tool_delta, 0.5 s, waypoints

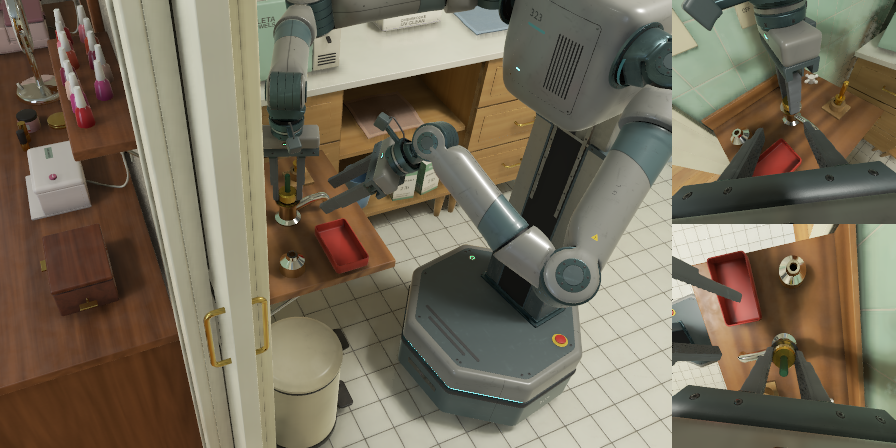R -63 922 1027, 0 100 0, -100 0 -7, 39. L 31 884 986, -72 67 14, 20 1 98, 71. Camera 1858, 3 70 71, 100 -5 0

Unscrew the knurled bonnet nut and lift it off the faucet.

R500500500500501369490 L503513494495500504500
